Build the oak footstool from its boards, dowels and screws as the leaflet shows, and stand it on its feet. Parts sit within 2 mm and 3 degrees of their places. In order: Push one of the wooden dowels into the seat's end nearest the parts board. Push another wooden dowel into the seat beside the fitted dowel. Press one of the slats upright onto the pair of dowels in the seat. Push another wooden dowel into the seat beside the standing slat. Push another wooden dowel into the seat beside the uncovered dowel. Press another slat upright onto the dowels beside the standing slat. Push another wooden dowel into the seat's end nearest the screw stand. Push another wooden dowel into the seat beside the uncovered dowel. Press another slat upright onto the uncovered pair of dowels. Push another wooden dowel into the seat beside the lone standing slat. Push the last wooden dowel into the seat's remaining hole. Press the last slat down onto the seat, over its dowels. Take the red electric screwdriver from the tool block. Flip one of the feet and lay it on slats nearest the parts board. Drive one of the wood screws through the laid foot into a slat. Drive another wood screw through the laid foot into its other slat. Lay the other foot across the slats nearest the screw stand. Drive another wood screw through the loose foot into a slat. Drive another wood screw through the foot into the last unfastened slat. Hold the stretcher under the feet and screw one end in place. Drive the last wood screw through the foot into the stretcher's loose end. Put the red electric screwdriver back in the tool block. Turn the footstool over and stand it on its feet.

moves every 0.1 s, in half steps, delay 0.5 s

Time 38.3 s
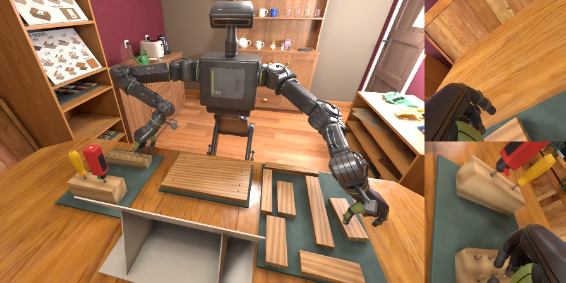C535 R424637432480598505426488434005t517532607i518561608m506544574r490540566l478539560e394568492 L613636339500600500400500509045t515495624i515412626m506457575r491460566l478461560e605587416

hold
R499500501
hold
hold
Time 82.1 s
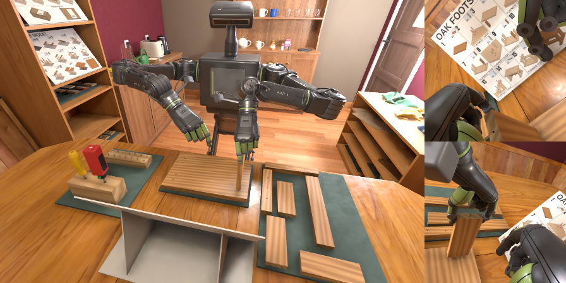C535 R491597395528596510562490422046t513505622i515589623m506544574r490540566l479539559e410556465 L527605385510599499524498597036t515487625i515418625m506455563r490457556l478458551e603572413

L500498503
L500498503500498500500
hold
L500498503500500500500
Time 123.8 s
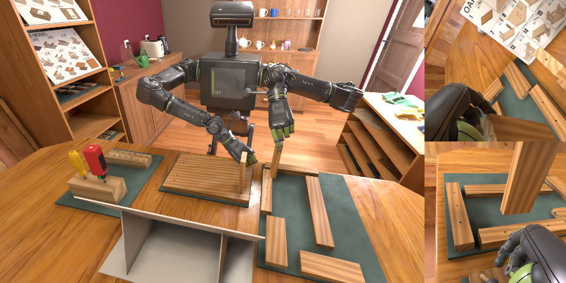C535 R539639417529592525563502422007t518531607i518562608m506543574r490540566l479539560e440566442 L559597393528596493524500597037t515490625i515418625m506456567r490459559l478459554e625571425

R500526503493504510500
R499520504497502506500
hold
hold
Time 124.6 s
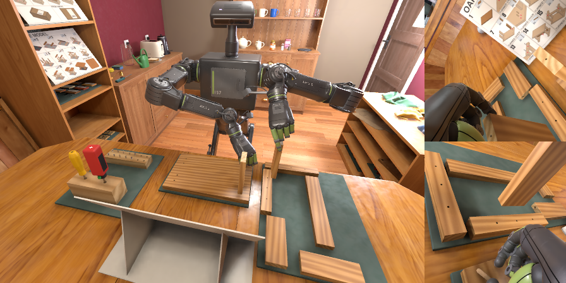C535 R539643417509599506551500414007t518531607i518562608m506543574r490540566l479539560e449568439 L559597393528596493524500597037t515490625i515418625m506456567r490459559l478459554e624571425

R499516501
hold
hold
hold
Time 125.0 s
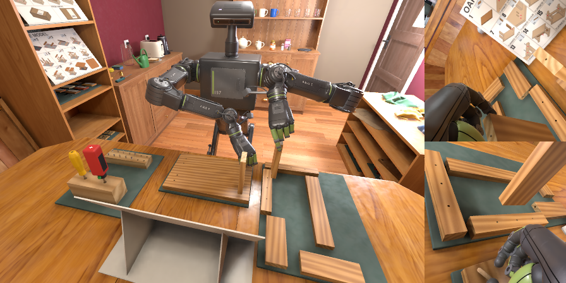C535 R539645417509599506551500414007t518531607i518562608m506543574r490540566l479539560e449569439 L559597393528596493524500597037t515490625i515418625m506456567r490459559l478459554e624571425

Rt500505500i501495500
hold
Ri500495500
Ri500495500
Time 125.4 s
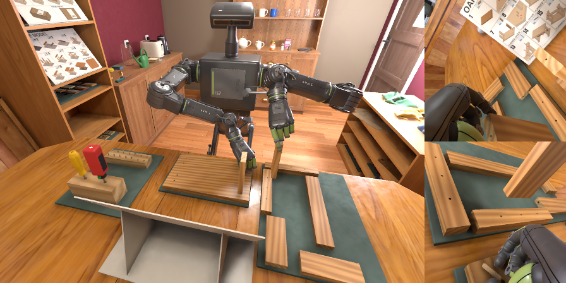C535 R539648417509599505551500414007t518531607i518562608m506543574r490540566l479539560e450571439 L559597393528596493524500597037t515490625i515418625m506456567r490459559l478459554e624571425

Rt500501500i500495500
Rt500497500i501495500
Rt500500499i500498499
Rt500503498i501497498m500500497r500500497l500500498
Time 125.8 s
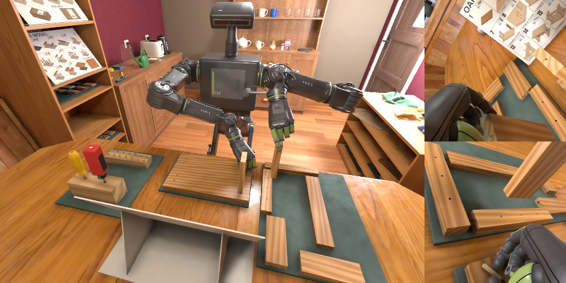C535 R539648417509599505551500414000t518535607i519558608m506543574r490540566l479539560e450571439 L559597393528596493524500597037t515490625i515418625m506456567r490459559l478459554e624571425

R499496501t500505498i500497498l501500497
R499490501m500500497r500500497
R499484501m500500497r500500497l501501498
R500478503i501496498m500500497r500500497l500500498
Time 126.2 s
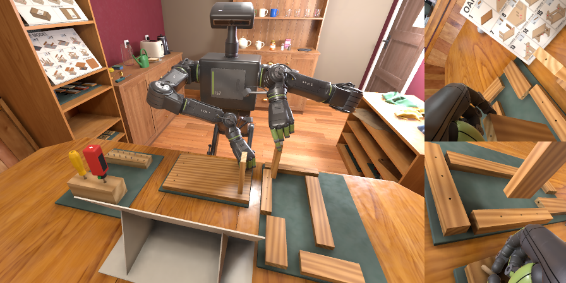C535 R539648417509599505551500414000t518535607i519553608m506543574r490540566l479539560e450571439 L559597393528596493524500597037t515490625i515418625m506456567r490459559l478459554e624571425

R500474503m500500497r500500497l500500498
R499470501m500500497r500500497l500500498
R497474503
R497486503m500500497r500501498l500501498
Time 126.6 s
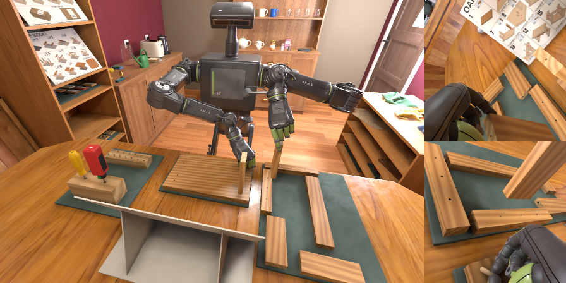C535 R539647417509599505551500414000t518536606i519552608m506543571r490540563l479539557e449570439 L559597393528596493524500597037t515490625i515418625m506456567r490459559l478459554e624571425

hold
hold
R469498504m500501499r500502499
R438498508e444490519
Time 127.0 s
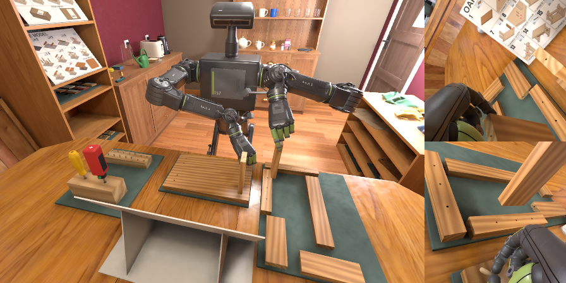C535 R539641417509599505551500414000t518536606i519552608m506544567r490540559l479540554e449566439 L559597393528596493524500597037t515490625i515418625m506456567r490459559l478459554e624571425

R417500510e430486528
R411500513e423488535
R410500511e419490542
R411500510e427490546
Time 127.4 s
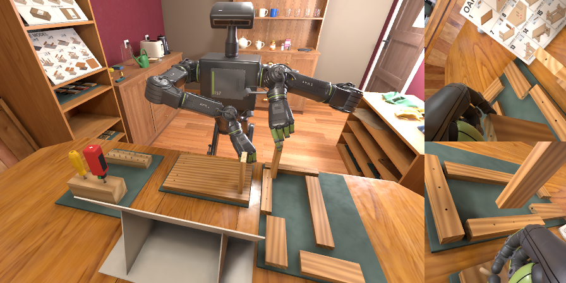C535 R539640417509599505551500414000t518536606i519552608m507544565r490541558l478541552e446566440 L559597393528596493524500597037t515490625i515418625m506456567r490459559l478459554e624571425

R413500511e427490552
R413500511500500500500e431488556
R411500510e435482560
R414502510e444484560
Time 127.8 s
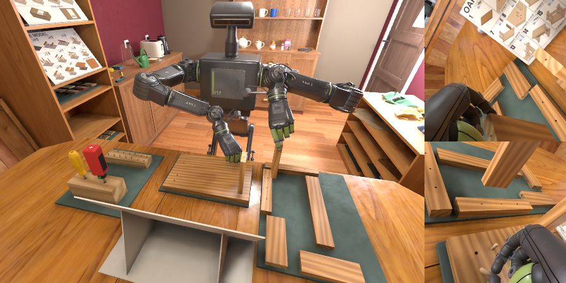C535 R520641419509599505551499414000t518536606i519552608m506545564r490542557l478541552e429563447 L559597393528596493524500597037t515490625i515418625m506456567r490459559l478459554e624571425

R428512509e455496551
R448522506500500500500e471502533
R472526504
R490524502
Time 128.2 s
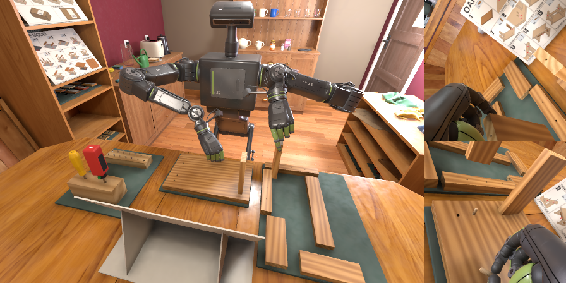C535 R501641420509599505551499414000t518536606i519552608m506545564r490542557l478541552e414561460 L559597393528596493524500597037t515490625i515418625m506456567r490459559l478459554e625571425

R500514503
R501502501
hold
hold
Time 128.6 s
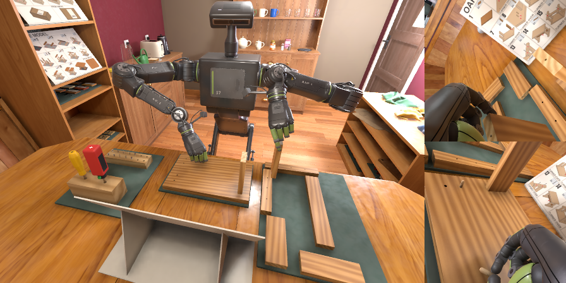C535 R486645422509599505551499414000t518536606i519552608m506545564r490542557l478541552e407561468 L559597393528596493524500597037t515490625i515418625m506456567r490459559l478459554e625571425

hold
hold
R501500501
hold
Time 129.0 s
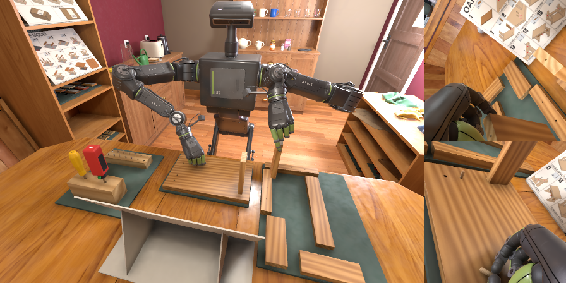C535 R486648422509599505551500414000t518536606i519552608m506545564r490542557l478541552e407563468 L559597393528596493524500597037t515490625i515418625m506456567r490459559l478459554e625571425

hold
hold
Rt501504498i500497499
Rt500502499i500499499
